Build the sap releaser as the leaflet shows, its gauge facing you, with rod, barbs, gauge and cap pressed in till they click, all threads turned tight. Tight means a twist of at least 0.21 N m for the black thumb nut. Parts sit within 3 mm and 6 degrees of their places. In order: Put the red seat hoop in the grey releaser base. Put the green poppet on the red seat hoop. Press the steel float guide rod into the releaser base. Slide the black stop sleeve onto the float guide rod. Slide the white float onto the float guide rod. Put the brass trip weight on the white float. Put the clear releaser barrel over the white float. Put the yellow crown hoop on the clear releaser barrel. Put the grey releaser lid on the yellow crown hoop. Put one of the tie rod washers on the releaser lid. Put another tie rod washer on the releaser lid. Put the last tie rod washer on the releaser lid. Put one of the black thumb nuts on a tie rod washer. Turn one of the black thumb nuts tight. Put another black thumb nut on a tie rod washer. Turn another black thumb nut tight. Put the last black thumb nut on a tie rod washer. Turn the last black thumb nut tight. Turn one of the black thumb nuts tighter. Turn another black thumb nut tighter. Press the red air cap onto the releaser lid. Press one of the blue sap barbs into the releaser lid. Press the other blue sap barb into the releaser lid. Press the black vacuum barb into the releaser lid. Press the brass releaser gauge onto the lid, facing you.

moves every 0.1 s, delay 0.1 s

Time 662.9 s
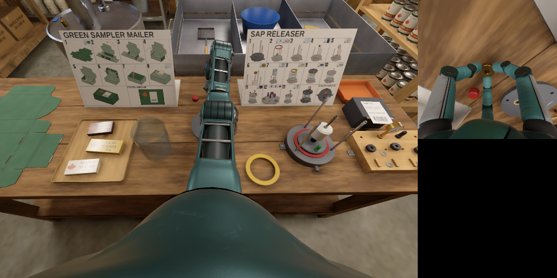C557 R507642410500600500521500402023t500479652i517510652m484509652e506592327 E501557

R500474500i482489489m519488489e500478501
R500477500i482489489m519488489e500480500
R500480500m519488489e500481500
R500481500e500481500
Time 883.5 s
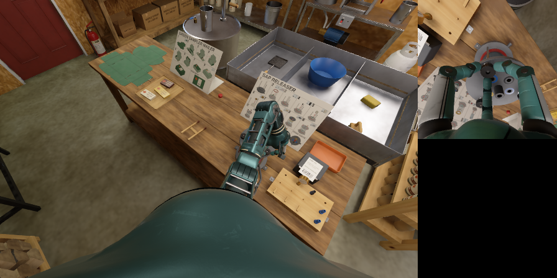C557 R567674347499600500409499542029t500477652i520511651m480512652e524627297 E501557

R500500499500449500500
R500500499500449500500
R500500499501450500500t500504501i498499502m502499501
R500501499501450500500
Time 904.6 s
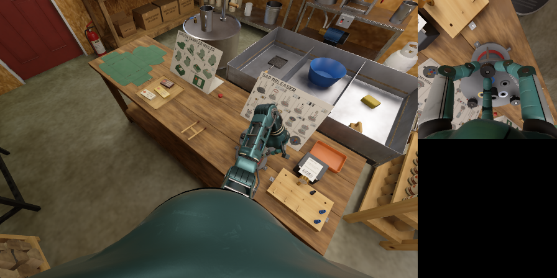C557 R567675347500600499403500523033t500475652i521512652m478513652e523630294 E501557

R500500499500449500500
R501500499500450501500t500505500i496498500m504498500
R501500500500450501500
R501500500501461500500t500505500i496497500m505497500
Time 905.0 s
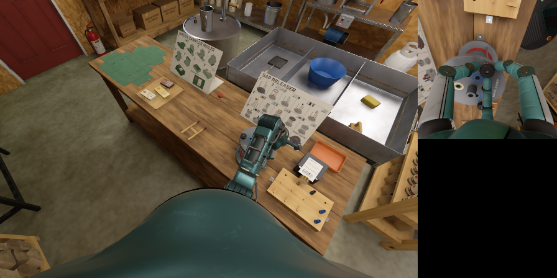C557 R567675347499600499413499450030t500477652i520512652m480512653e521636285 E501557

R500500499501481500500t500502499i496498498m504498498
R499500499500506500500t500508497i489494495m511494495
R499500500500531500500t500514493i483490490m518490490
R500500500500546500500t500516492i482489490m519489489
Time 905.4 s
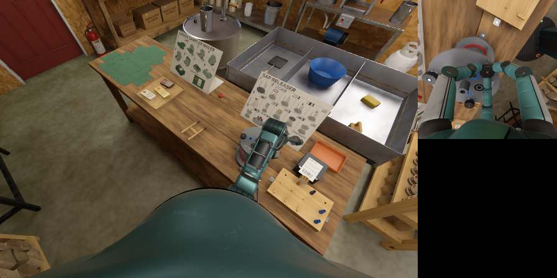C557 R567675347500600499421499438023t500480652i517510652m483510652e521638282 E501557

R500500500500551500500t500515493
R499499500500551499500m519489489
R499499501500551499500
R500499501499551500500t500507497i491495496m510494495
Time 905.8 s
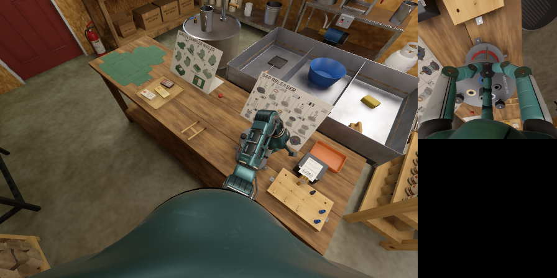C557 R567675347500600500400500508022t500481651i516509651m483510652e521634289 E501557

R500499501499551500500t500500499i499500500m500500501
R500499501499540499500t500499500i501500500m499500500
R500499500499520499500t500499500i501501500m499501500
R500499500500494500500t500499499i501501499m498501499
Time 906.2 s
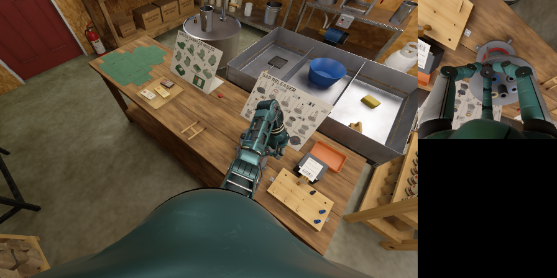C557 R567675347500600500424500565026t500479652i518510652m482511652e525626299 E501557

R500500500500469501500t500498499i502501499m498501499
R500500500500455501500t500498500m498501500
R499500500500450500500
R500500499500449500500t500498501i501501501m498501501
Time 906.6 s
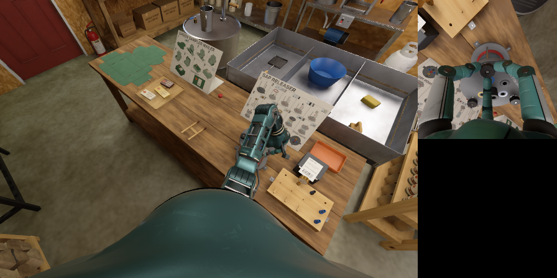C557 R567675347499600500403499523030t500477651i520512651m480512652e523630294 E501557

R500500499500449500500i502501501
R501500499500450500500t500503501i498499501m504498500
R500501499500450500500
R501500499501461500500t500504500i497498500
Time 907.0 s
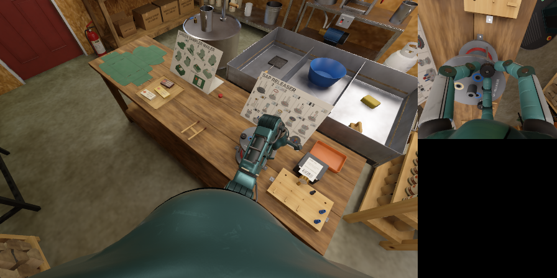C557 R567675347499600499413499450029t500477652i520512652m480511652e521636285 E501557

R501500500501481500500t500502499i498499499m503498499
R500500500500506500500t500508497i491495496m510494496
R500500500500531500500t500512494i485491492m516491491
R500500500500546500500t500510496i487493494m514492493
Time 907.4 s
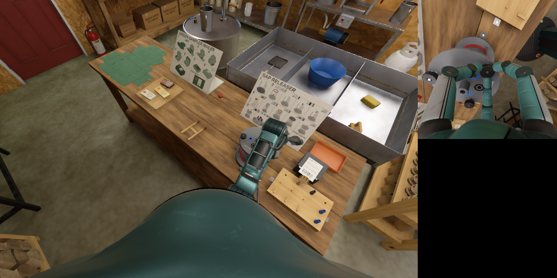C557 R567675347500600500421499438023t500480652i518510652m483510652e521638282 E501557

R500500500500551500500t500510495i487493493m514492492
R500499500500551499500t500512495i485492492m516491491
R500499500500551499500t500513494i483491491m518490490
R500499501499551500500t500507497i491495496m509495495
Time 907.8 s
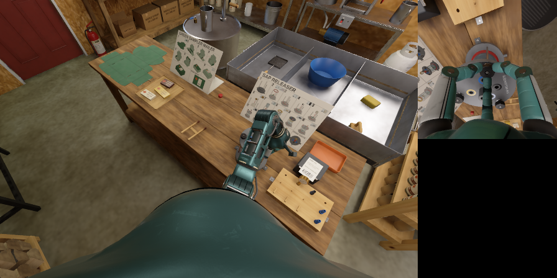C557 R567675347500600500400500508022t500481652i517510651m483510652e521634289 E501557

R500499501499551500500t500499500i500500501m500500501
R500499500500539499500i501501500m499500500
R501499500500519500500t500499500i501501500m499501500
R501500500500494500500t500498499i501501499m498501499
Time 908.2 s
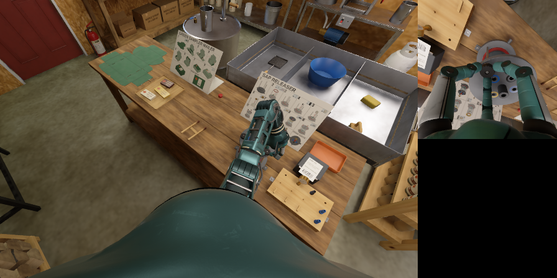C557 R567675347500600500424500565026t500479652i519511652m481511653e525626299 E501557

R500500500500469501500t500497500i502501500
R499501500500454501500i501501499m498501500
R499501499500449500500
R500500499500449499500t500499500i501500500m498501500
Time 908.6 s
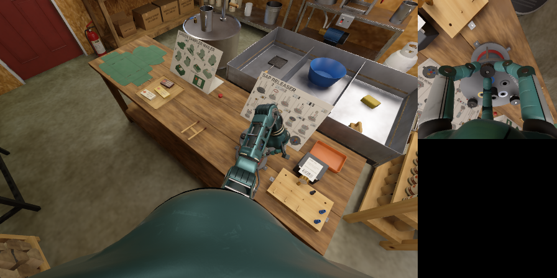C557 R567675347499600500403499524031t500476652i521512651m480512652e523630294 E501557

R500500499500449500500t500498500
R500500500500450500500t500504500i498499501m503498500
R500501500501450500500t500503501m503498501
R501500499501461500500t500504501i497498501
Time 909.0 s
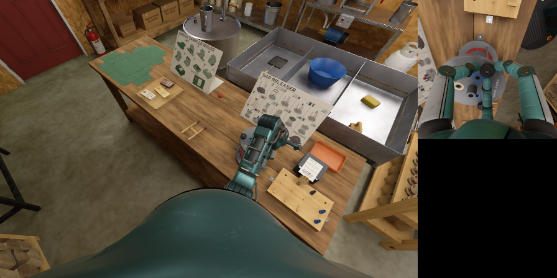C557 R567675347500600499413499450030t500478652i520512652m480512652e521636285 E501557

R501500499500481500500t500501500i498499500m501499500
R500500500500506500500t500507497i492495496m509495496
R500500500500531500500t500512494i485492492m516491491
R500500500500546500500t500511495i488493493m514492492
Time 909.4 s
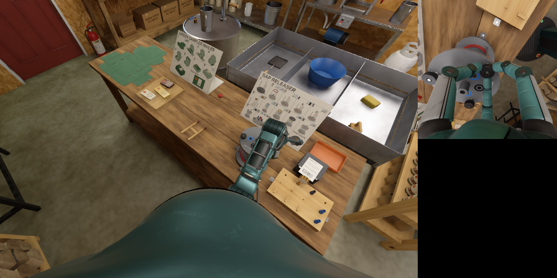C557 R567675347500600500421500438024t500480652i517510651m482510652e521638282 E501557

R500499500500550500500i488493494m514492493
R500499500500551499500t500512495i486492493m516491492
R500499500500551499500t500514493i484491491m518490490
R500499500500551500500t500507497i492495496m509495496
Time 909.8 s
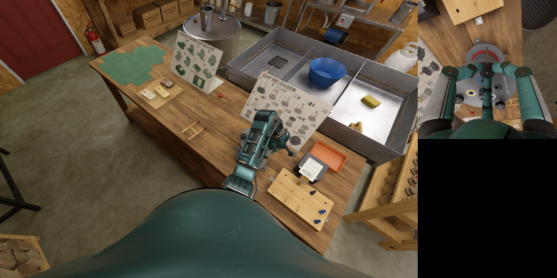C557 R567675346500600500400500508022t500481652i516509651m483510652e521634289 E501557

R501499501500551500500t500499500i501500500m499500500
R501499500499539500500
R501499500500519500500t500498500i501501500m499501500
R500499500500494500500t500498500i501501500m499501500
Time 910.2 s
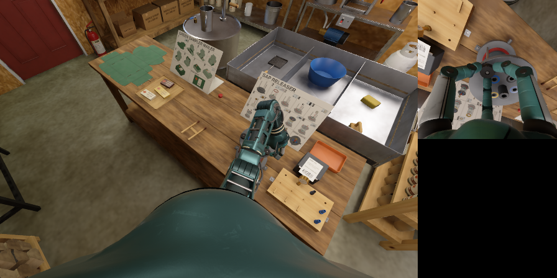C557 R567675346500600500425500566026t500479652i518511652m481511652e525626299 E501557

R500499500500469500500t500497500i501501500m498501500
R499500500500454500500t500498500
R499500499500449500500i500500499
R500500499500449500500
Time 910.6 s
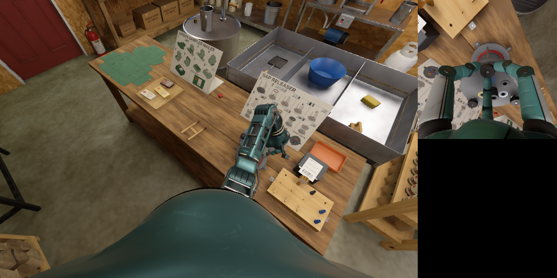C557 R567675347500600500403500524031t500476652i520511652m479512652e523630294 E501557

R501501499500449500500t500499500i501501500
R501501500500449500500t500504500i498499501m504498500
R500500500500450500500i498499501
R500500500501461500500
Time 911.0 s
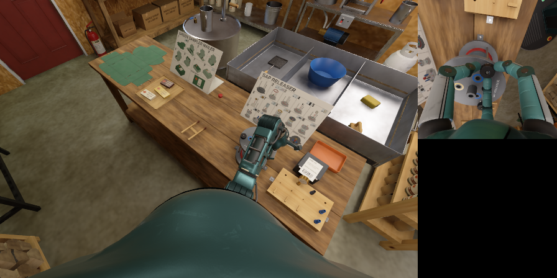C557 R567675347500600499413499450028t500478652i519511652m481511652e521636285 E501557

R500500499501481500500t500502499i497498499m504498498
R500500499500495500500t500508497i490494495m511493494
Rt500512494i484491491m517490490
Rt500512494i484491491
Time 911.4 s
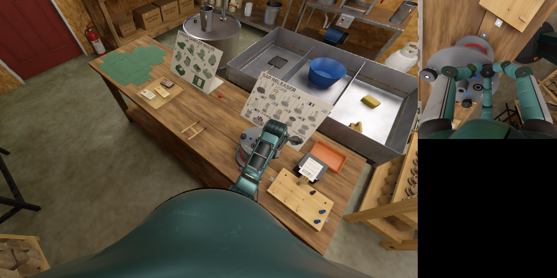C557 R567675347500600500430500429023t500480652i517510651m483510652e521638281 E501557

Rt500509496i487493493m513492493
Rt500508497i488493494m512493494
R500499499500511500500t500509496m513492493
R500499499500531500500t500510495i485492492m515491492
R500499499500546500500t500512494i484491491m517490491
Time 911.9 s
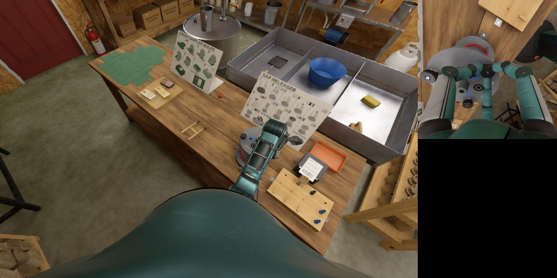C557 R567675347500600500425500433023t500481651i517510651m483510651e521638281 E501557

R500499499500551500500t500513494i483490490m518490490
R500499499500551500500
R499499499500551500500
R499499500499551499500t500506497i491495496m509495496
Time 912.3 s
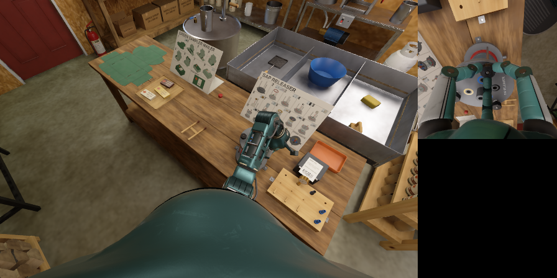C557 R567675346499600500400499499022t500481651i517510651m483510651e521634289 E501557

R500499500499550500500t500500499i500500501m501500500
R500499500500539500500t500499500i501500500m499500500
R500499499500519500500t500499500i501501500m499501500
R500499500500494500500t500498500i501501499m499501499
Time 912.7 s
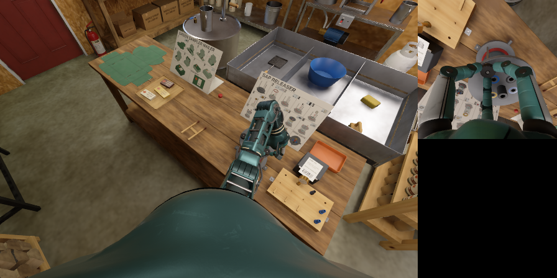C557 R567675347500600500423500563025t500479651i518511652m482510652e525626299 E501557

R499500500500469500500
R499500500500454500500m499501500
R499500499500449500500
R500500499500449500500
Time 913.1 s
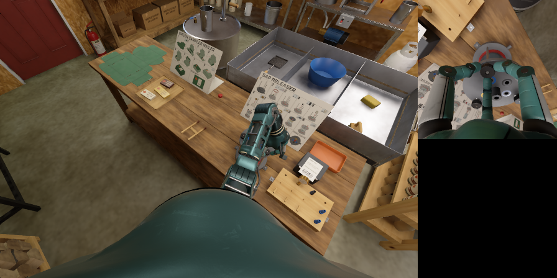C557 R567675347499600500406499533028t500478651i520511651m481511651e523630294 E501557

R501500499500449500500
R501500500500449500500t500498501i498499501m503498501
R500500500500450500500
R500500500501461500500t500498501i498499501
